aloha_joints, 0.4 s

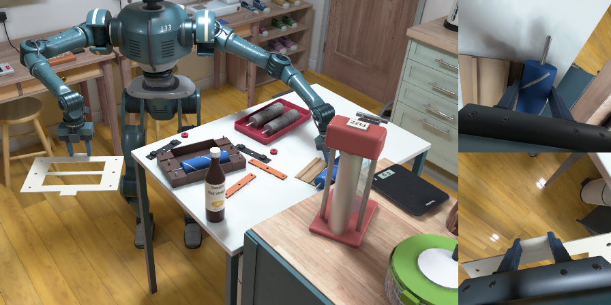R joints 95 35 -107 79 -83 77 -141, 546 -210 109, 1 0 -100, -5 100 0, 49. L joints 56 64 -60 41 -112 58 122, 494 707 35, 25 32 -91, 55 73 40, 52. Torso joints 406. Base. Camera 1941 279 1099, -82 2 -57, 1 100 2
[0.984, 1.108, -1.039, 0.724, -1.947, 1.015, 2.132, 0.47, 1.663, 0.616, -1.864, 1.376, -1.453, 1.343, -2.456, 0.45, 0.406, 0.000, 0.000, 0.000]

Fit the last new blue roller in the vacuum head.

[0.991, 1.108, -1.039, 0.723, -1.949, 1.022, 2.129, 0.39, 1.664, 0.618, -1.864, 1.381, -1.456, 1.340, -2.453, 0.36, 0.406, 0.000, 0.000, 0.000]
